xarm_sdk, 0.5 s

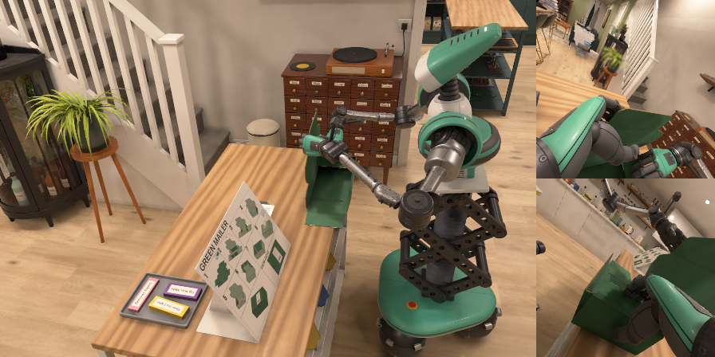R 459 -73 869, -1 40 -92, -1 92 40, 62, tips 15 9 125, 21 85 125, 4 86 125, -13 85 121, -27 87 109. L 517 104 1065, 0 -94 -34, -100 0 0, 52, tips 15 -14 124, 21 -80 125, 4 -80 125, -13 -81 121, -28 -83 109. Base. Camera 248 1603 1884, 25 -80 -55, -96 -26 -6
right.set_servo_cartesian([458.9, -72.6, 869.4, 156.4, -0.2, -179.2])
right.set_gripper_position(545)
right.move_thumb(15.2, 8.9, 124.6)
right.move_index(21.0, 85.1, 125.3)
right.move_middle(4.1, 85.9, 125.1)
right.move_ring(-12.9, 84.9, 121.3)
right.move_little(-27.2, 86.7, 109.1)
left.set_servo_cartesian([517.0, 103.5, 1065.3, -179.3, -70.0, -90.8])
left.set_gripper_position(458)
left.move_thumb(15.3, -13.6, 124.3)
left.move_index(21.0, -80.3, 125.3)
left.move_middle(4.0, -80.4, 125.4)
left.move_ring(-12.5, -80.9, 121.4)
left.move_little(-27.7, -82.8, 109.0)
base.move(0.0, 0.0, 0.0)

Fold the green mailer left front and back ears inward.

right.set_servo_cartesian([457.4, -70.6, 850.1, 173.0, -0.4, -178.2])
right.set_gripper_position(351)
right.move_thumb(15.1, 18.9, 124.0)
right.move_index(21.0, 78.2, 125.2)
right.move_middle(4.0, 81.8, 124.9)
right.move_ring(-12.9, 79.8, 121.3)
right.move_little(-27.2, 79.6, 109.3)
left.set_servo_cartesian([517.2, 103.7, 1065.2, -179.3, -70.0, -90.8])
left.move_thumb(15.4, -13.5, 124.3)
left.move_index(21.0, -79.8, 125.5)
left.move_middle(3.9, -80.1, 125.4)
left.move_ring(-12.5, -80.4, 121.4)
left.move_little(-27.1, -83.5, 109.2)
